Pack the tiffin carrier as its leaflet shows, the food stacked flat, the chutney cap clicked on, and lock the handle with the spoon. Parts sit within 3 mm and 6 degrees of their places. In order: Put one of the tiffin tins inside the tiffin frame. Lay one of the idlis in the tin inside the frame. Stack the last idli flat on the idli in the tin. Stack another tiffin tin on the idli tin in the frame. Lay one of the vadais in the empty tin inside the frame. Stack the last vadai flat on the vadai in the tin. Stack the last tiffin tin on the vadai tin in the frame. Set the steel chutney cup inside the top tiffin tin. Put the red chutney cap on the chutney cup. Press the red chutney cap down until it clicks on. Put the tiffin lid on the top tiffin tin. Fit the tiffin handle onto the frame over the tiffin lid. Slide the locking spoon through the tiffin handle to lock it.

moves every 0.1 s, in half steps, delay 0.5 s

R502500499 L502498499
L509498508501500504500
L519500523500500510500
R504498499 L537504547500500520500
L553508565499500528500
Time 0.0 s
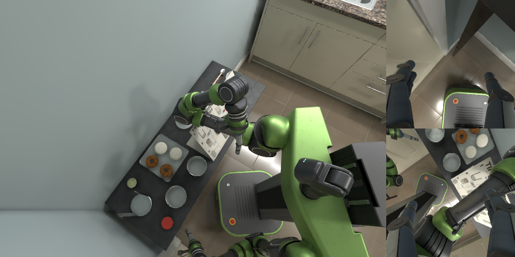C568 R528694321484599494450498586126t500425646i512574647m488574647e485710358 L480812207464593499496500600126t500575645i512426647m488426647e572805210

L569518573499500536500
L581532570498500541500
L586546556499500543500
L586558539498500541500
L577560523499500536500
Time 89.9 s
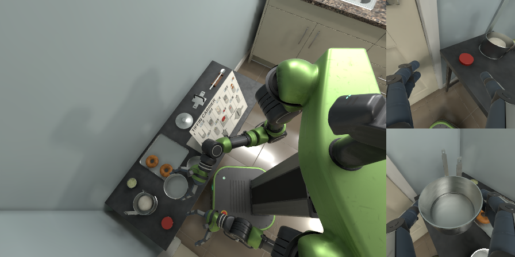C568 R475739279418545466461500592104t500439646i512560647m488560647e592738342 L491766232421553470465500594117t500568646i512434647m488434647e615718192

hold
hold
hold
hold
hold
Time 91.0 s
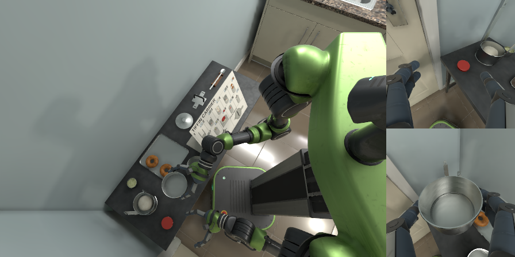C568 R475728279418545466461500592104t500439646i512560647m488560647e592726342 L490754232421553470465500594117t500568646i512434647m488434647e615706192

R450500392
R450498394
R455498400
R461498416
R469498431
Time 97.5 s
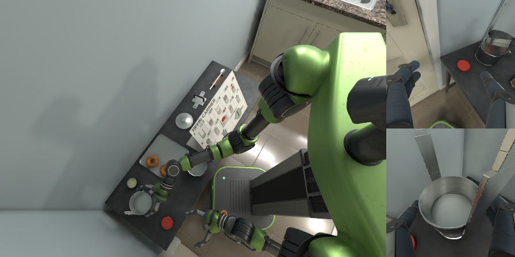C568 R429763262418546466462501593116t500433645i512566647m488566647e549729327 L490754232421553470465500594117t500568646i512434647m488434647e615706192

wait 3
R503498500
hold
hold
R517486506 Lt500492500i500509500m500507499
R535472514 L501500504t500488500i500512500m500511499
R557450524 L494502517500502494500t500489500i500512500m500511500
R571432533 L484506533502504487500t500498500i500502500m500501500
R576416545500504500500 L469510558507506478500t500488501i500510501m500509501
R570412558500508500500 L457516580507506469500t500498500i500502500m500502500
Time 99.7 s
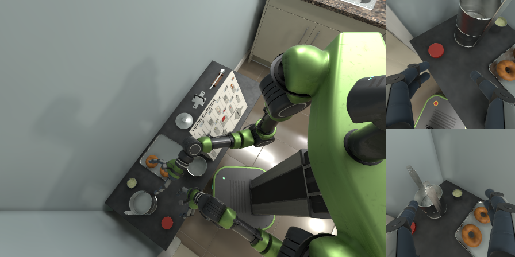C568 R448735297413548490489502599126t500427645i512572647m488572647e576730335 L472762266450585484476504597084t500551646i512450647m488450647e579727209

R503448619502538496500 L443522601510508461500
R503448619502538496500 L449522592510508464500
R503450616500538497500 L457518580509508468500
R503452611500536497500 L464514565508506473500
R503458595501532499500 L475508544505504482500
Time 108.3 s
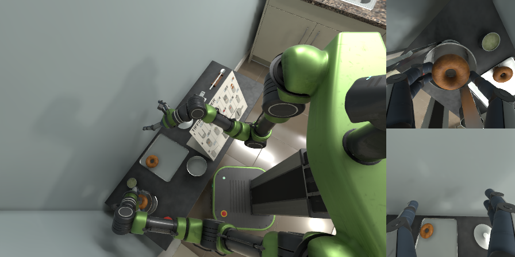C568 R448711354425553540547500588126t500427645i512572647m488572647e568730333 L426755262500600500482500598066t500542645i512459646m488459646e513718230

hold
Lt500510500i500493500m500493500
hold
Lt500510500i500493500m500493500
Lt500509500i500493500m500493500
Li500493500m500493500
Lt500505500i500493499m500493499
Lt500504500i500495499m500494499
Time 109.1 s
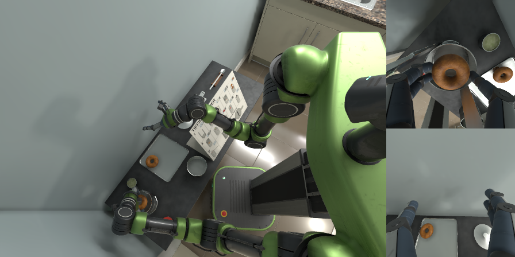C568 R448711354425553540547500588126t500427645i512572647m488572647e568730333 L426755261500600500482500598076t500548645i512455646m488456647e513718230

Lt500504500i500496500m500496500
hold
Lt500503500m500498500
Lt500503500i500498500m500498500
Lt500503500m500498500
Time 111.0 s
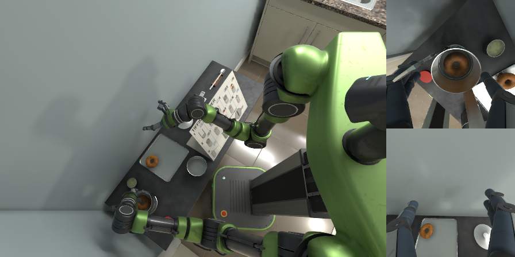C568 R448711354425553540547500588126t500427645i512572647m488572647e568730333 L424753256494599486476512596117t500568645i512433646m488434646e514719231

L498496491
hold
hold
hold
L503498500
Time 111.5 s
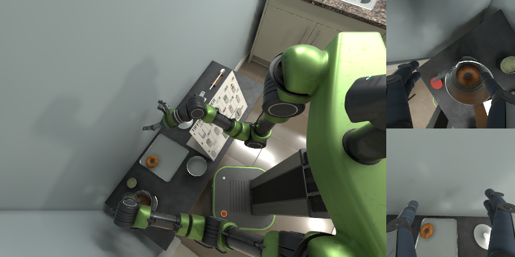C568 R448711354425553540547500588126t500427645i512572647m488572647e568730333 L422751250488595470469525592117t500568645i512433646m488434646e515719233

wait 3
L503498500
hold
hold
L503514500
L503530500
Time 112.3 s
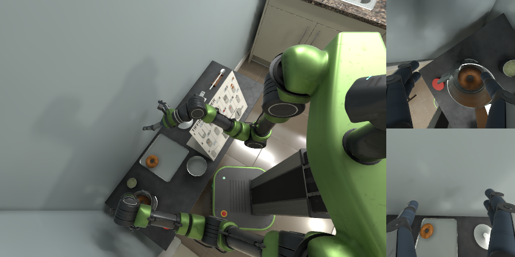C568 R448711354425553540547500588126t500427645i512572647m488572647e568730333 L422750249488594468468526591117t500568645i512433646m488434646e515719233

L503544500
L501546499
L501542499
L501532499
L507520499
L511508498
L513502496
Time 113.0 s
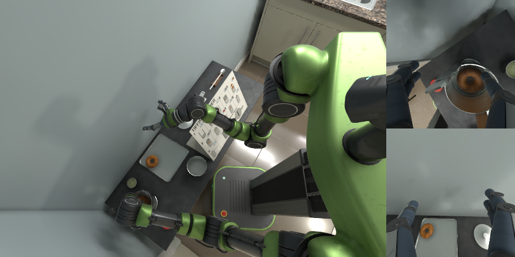C568 R448711354425553540547500588126t500427645i512572647m488572647e568730333 L422758249488594468468527591117t500568645i512433646m488434646e516720232

L510498496
L507498496
L504496499
L503486500
L500472500
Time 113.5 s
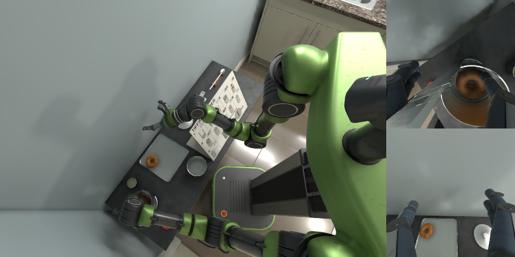C568 R448711354425553540547500588126t500427645i512572647m488572647e568730333 L423761249488594468468526591117t500568645i512433646m488434646e518721232

L500456500
L500446500
L501450499
L501462499
L501480499
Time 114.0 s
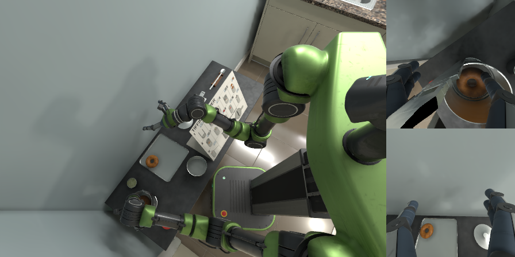C568 R448711354425553540547500588126t500427645i512572647m488572647e568730333 L424759249488594468468526591117t500568645i512433646m488434646e518721232

L503490500
hold
hold
hold
L504498507506502497500t500496500i500505500m500505500
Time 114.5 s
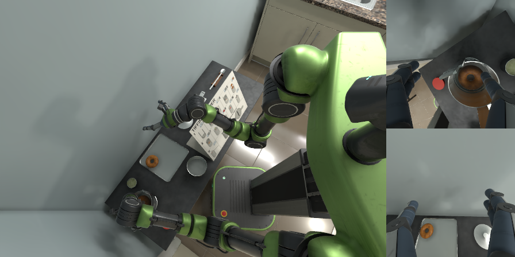C568 R448711354425553540547500588126t500427645i512572647m488572647e568730333 L424751249488594469468526591117t500568645i512433646m488434646e516720232

L506498516512504495500t500488500i500513500m500513500
L509498530523508490500t500488500i500513500m500513500
L511498539530512486500t500489500i500506500m500505500
L512498546538514485500t500495500i500505500m500504500
L518498543538514485500m500503500
L542498513532512487500t500490501i500510501m500511501
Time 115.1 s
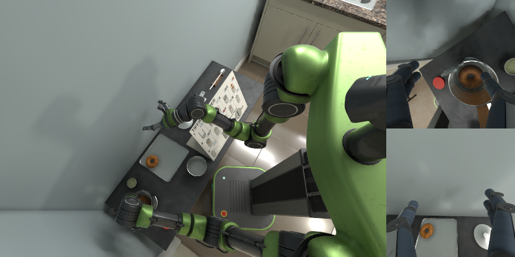C568 R448711354425553540547500588126t500427645i512572647m488572647e568730333 L424750250488595470469525592112t500565646i512436646m488437646e516719232

L570498476522508491500t500496500i500504500m500503500
L595500441t500501500i500499500m500499500
L604500430i500497500
L598500459501496499500
L585500504499490499500
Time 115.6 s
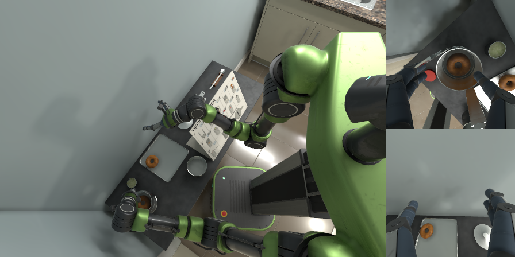C568 R448711354425553540547500588126t500427645i512572647m488572647e568730333 L426750259497600493479506598088t500553646i512448646m488448646e514719230

L556500565499484499500
L531500605499482499500
L512498629500480500500
L507500635500480500500
L501504635500480500500
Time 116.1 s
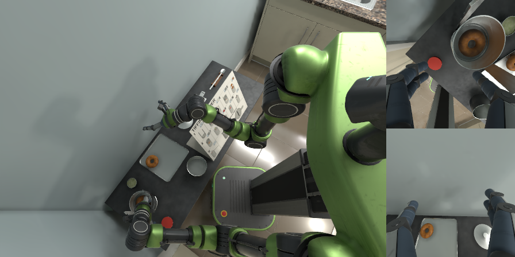C568 R448711354425553540547500588126t500427645i512572647m488572647e568730333 L447750250499600501479499598086t500552646i512449647m488449647e531726225

L494512633501480501500
L479526628501480501500
L465540622503478500500
L450552611503480500500
L440562601501480501500
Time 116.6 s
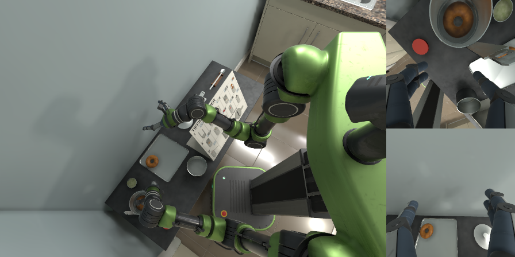C568 R448711354425553540548500588126t500427645i512572647m488572647e568730333 L451750273500600499467500594086t500552646i512449647m488449647e533726232

L438564592501482501500
L439562585501482501500
L447554573501484501500
L456544559501486501500
L468532540501490501500
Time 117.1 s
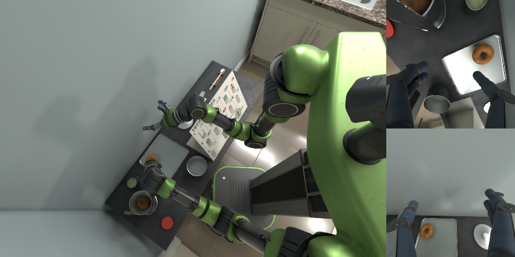C568 R448711354425553540548500588126t500427645i512572647m488572647e568730333 L444758299500600500453500588086t500552646i512449647m488449647e524721243

L479520525
L488510511501496501500
hold
hold
hold
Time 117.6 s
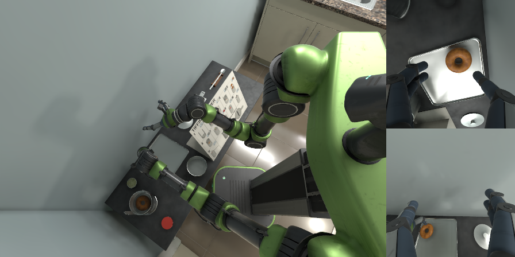C568 R448711355425553540548500588126t500427645i512572647m488572647e568730333 L433770317501600500443501582086t500552646i512449647m488449647e513713254

L503498497
hold
hold
hold
hold
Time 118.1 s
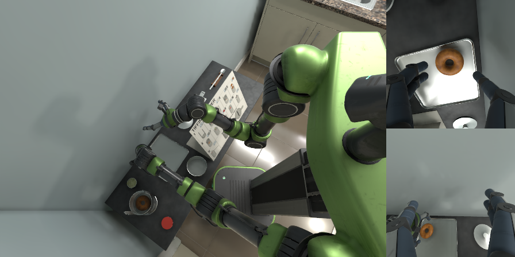C568 R448711354425553540547500588126t500427645i512572647m488572647e568730333 L430772319500600500441500580086t500552646i512449647m488449647e512711255

hold
L500498497
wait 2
L500516494
L499536493
L499554493
L500558494500500503500
L502550496
L503536497
L501518499
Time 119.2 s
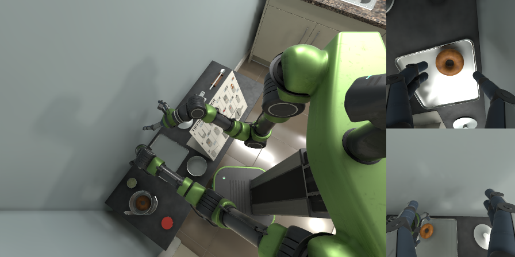C568 R448711354425553540547500588126t500427645i512572647m488572647e568730333 L430774319500600500441500580086t500552646i512449647m488449647e512711255

hold
hold
hold
Lt500497500i500504500m500504500
Lt500489500i500512500m500512500
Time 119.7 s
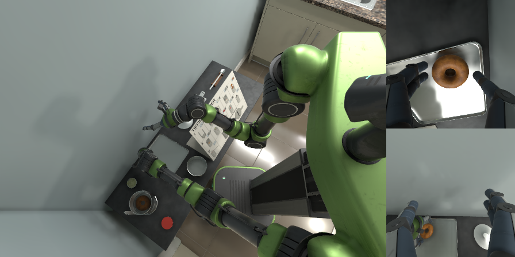C568 R448711354425553540547500588126t500427645i512572647m488572647e568730333 L430785318499600500441500580086t500552646i512449647m488449647e511710256

Li500511500
Lt500496500i500505500m500505500
Lm500501500
Lt500496500i500502500m500503500
Lt500492499i500505500m500506500
Lt500491499i500506500m500507500
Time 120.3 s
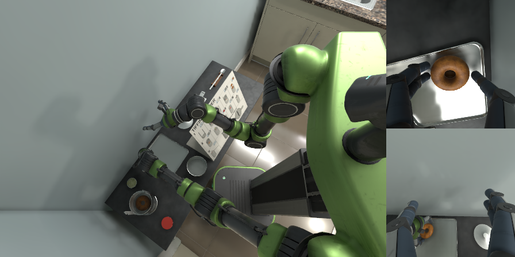C568 R448711354425553540547500588126t500427645i512572647m488572647e568730333 L430785318499600500441500581070t500545646i512458647m488457647e510710256

Li500506499
Lt500491499i500508499m500510499
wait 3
L501480499
L503458497
L508426490500502500500
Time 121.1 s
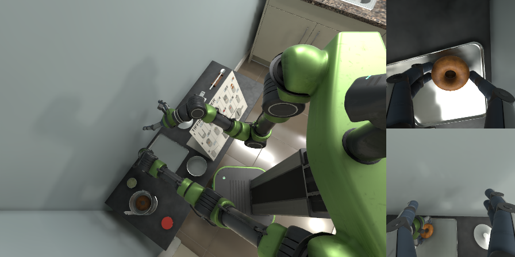C568 R448711354425553540547500588126t500427645i512572647m488572647e568730333 L430785318499600500441500580066t500542645i512460646m488459647e510710256

L514406479500506500500
L526404452500512500500
L540416425500520500500
L552432406499524499500
L557440396499526499500
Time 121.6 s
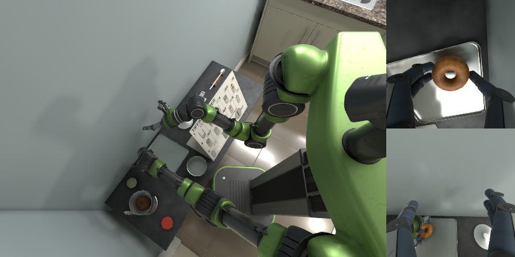C568 R448711355425553540547500588126t500427645i512572647m488572647e568730333 L430780318499600500441499581065t500542645i512461646m488459647e512711255

L559444395499528499500
L560444394500528497500
L559444395500528497500
L557446394499528499500
L552452391499526499500
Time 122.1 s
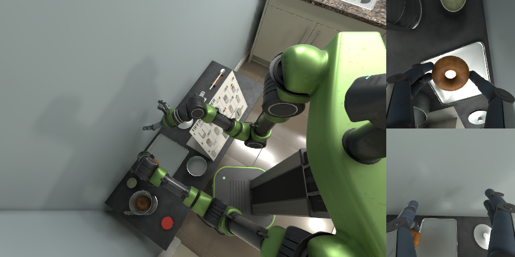C568 R448711354425553540547500588126t500427645i512572647m488572647e568730333 L438762303499600500452499588065t500542645i512461646m488459647e521720245

L546458385499524499500
L530474378499520499500
L514488373499516499500
L497508378
L485518386
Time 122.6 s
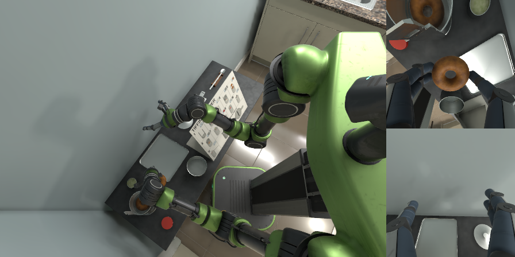C568 R448711354425553540547500588126t500427645i512572647m488572647e568730333 L451749278499600500473499596065t500542645i512461646m488459647e531726234

L482522403
L482520421
L488514443
L493508463
L498504480
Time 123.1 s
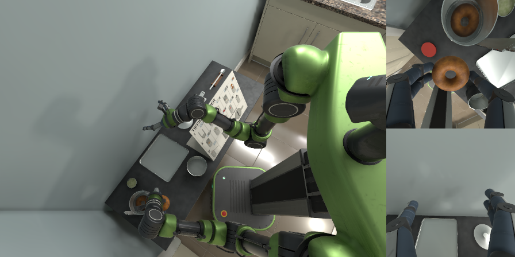C568 R448711354425553540547500588126t500427645i512572647m488572647e568730333 L452749252499600500481499598065t500542645i512461646m488459647e535727226

hold
hold
hold
hold
hold
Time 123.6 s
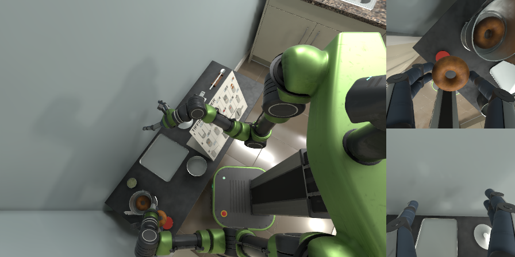C568 R448711354425553540547500588126t500427645i512572647m488572647e568730333 L450752242500600500481500598065t500542645i512461646m488459647e534727223

hold
L501498501
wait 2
L488498514
L470498527
L445498547
L426498562
L417496573
L417496573501502501500
L429502562
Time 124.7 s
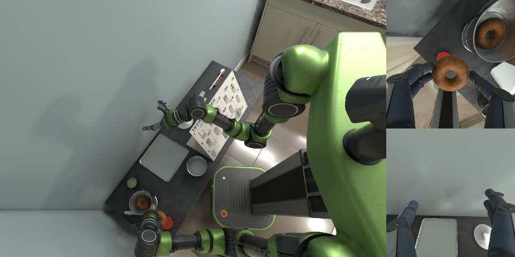C568 R448711354425553540547500588126t500427645i512572647m488572647e568730333 L449752243500600500481500598065t500542645i512461646m488459647e532726224

L445508547
L469516528
L485518513
L497514503
L501506499
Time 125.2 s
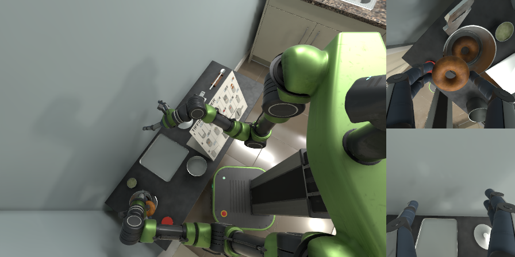C568 R448711354425553540547500588126t500427645i512572647m488572647e568730333 L433752257500600500482500598065t500542645i512461646m488459647e516720229

hold
hold
hold
L502498496
L500498494
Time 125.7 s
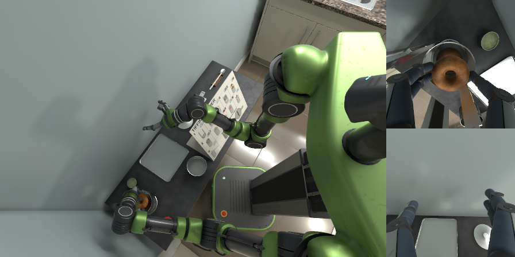C568 R448711354425553540547500588126t500427645i512572647m488572647e568730333 L427755262500600500482500598065t500542645i512461646m488459647e513718230

hold
hold
hold
Lt500510500i500493500m500493500
hold
Lt500510500i500493500m500493500
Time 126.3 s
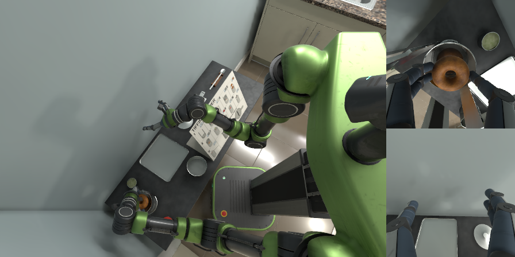C568 R448711354425553540547500588126t500427645i512572647m488572647e568730333 L427755261499600500482500598065t500542645i512461646m488459647e513718230

Lt500509499i500493500m500493500
Lt500506500i500493500m500493500
Lt500504500i500493499m500493499
Lt500503501i500493500m500494500
Lt500503501i500495500
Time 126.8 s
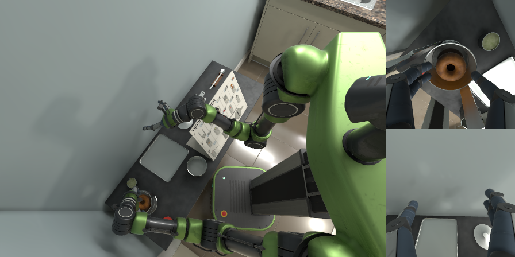C568 R448711354425553540547500588126t500427645i512572647m488572647e568730333 L426755261499600500482500598080t500551645i512455647m488453647e513718230

Lt500503500i500496500m500497500
Lt500504500i500496500m500497500
Lt500504500m500497500
Lt500504500i500497500m500497500
Lt500504500i500497500m500497500
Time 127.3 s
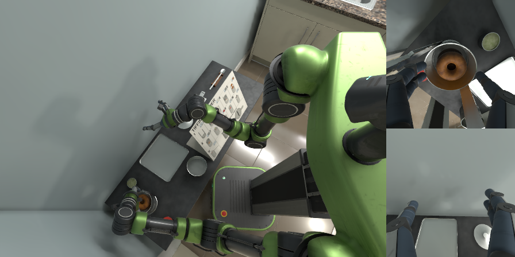C568 R448711354425553540547500588126t500427645i512572647m488572647e568730333 L426755261499600500482500598102t500561646i512443646m488442647e513718230

Li500494500m500494500
Lt500503500i500493500m500493500
L503496497m500495500
L507496493497504500500
L510494488496508498500
L517494480493516498500
L520492474490520498500
L520492474489520499500
L517494477492518500500
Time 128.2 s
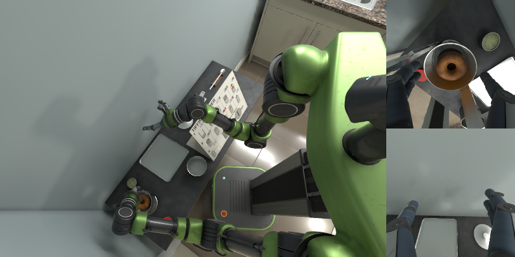C568 R448711354425553540547500588126t500427645i512572647m488572647e568730333 L427755261499600500483500598117t500568646i512434647m488433647e513718230

L514496482494512500500
L510496488496508498500
L507496493497504500500
hold
L501498499
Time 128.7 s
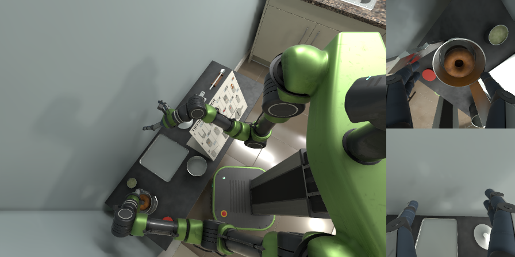C568 R448711354425553540547500588126t500427645i512572647m488572647e568730333 L430754256500600494495506600117t500568646i512434647m488433647e514719230

hold
hold
L501512499
L501524499
L503528500
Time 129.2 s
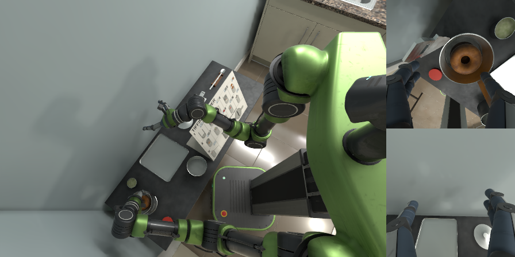C568 R448711354425553540547500588126t500427645i512572647m488572647e568730333 L431753254500600492499508600117t500568646i512434647m488433647e514719229

L501524499
L500514497
L499506493
L498500491
L499498490
hold
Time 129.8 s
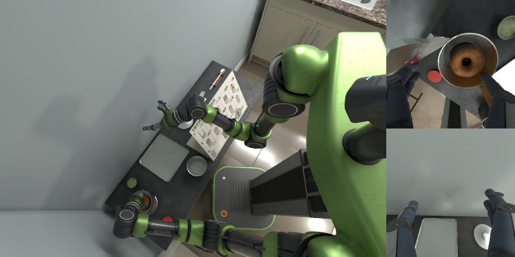C568 R448711354425553540547500588126t500427645i512572647m488572647e568730333 L431758254500600492499508600117t500567646i512434647m488433647e515719229

L502496496
L501488499
L501476501
L501470501
L501472501
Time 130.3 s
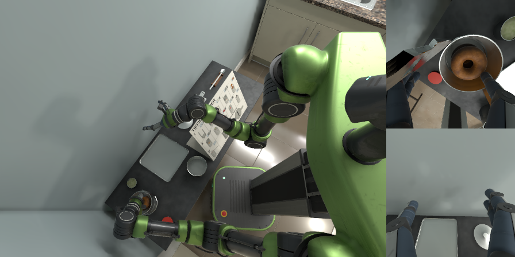C568 R448711354425553540547500588126t500427645i512572647m488572647e568730333 L430758253500600492499508600117t500568646i512434647m488433647e515719229

L503482500
hold
hold
hold
hold
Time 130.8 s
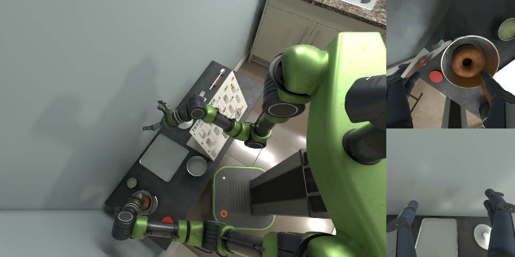C568 R448711354425553540547500588126t500427645i512572647m488572647e568730333 L430754253500600492499508600117t500568646i512434647m488433647e514719229

L498496510503494500500t500503500i500496500m500497500
L492492521507486502500
L487488536513476502500t500503500
L493488536515472502500
L528490504511478501500
L567496461
L598498427503496500500
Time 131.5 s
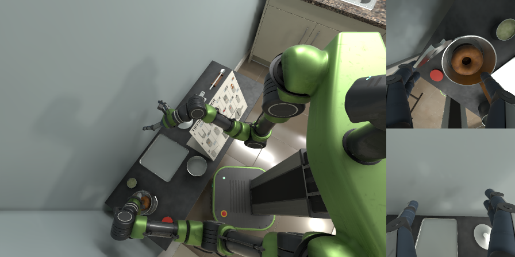C568 R448711354425553540547500588126t500427645i512572647m488572647e568730333 L430753254500600492497508600121t500569646i512432647m488432647e513718229

L608500420503500503500
L604502445505510509500
L591504482509522516500
L573508518513530520500
L559508538514534525500
